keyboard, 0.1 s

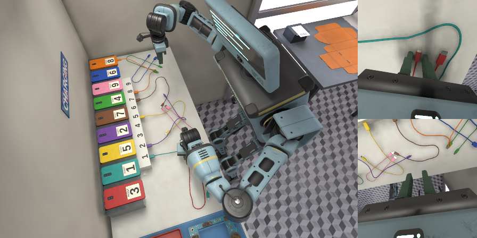R -97 761 834, 0 100 -1, -28 1 96, 23. L 47 995 393, 0 100 -1, 100 0 2, 23. Base. Camera 1857, 0 85 53, 100 0 0

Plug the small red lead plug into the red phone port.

L> x23
